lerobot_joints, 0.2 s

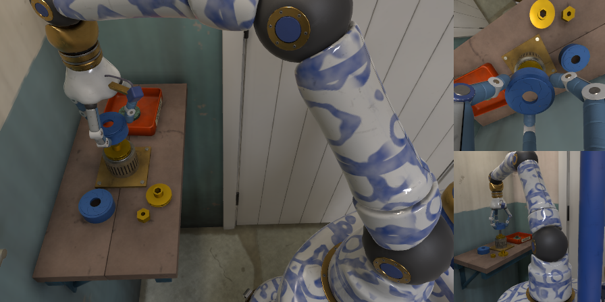R joints 57 32 16 74 -9 75 -54, 415 -390 137, -1 0 -100, 98 22 -1, 59, tips 0 -37 146, 33 19 146, -33 19 146. Torso joints 495. Base. Camera 363 114 632, -21 -59 -78, -94 33 1
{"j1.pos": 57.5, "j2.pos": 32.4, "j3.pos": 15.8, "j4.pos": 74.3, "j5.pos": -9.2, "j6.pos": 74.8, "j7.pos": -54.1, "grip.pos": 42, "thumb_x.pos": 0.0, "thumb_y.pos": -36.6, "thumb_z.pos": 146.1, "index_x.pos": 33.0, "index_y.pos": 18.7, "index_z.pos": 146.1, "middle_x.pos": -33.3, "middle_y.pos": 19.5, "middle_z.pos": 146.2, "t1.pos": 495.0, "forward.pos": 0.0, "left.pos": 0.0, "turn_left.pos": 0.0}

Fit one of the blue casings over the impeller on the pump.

{"j1.pos": 57.4, "j2.pos": 33.1, "j3.pos": 15.5, "j4.pos": 77.2, "j5.pos": -9.4, "j6.pos": 71.2, "j7.pos": -53.8, "grip.pos": 32, "thumb_x.pos": 0.0, "thumb_y.pos": -22.1, "thumb_z.pos": 141.8, "index_x.pos": 13.4, "index_y.pos": 8.1, "index_z.pos": 139.3, "middle_x.pos": -13.2, "middle_y.pos": 7.7, "middle_z.pos": 138.8, "t1.pos": 495.0, "forward.pos": -0.1, "left.pos": 0.1, "turn_left.pos": 0.0}
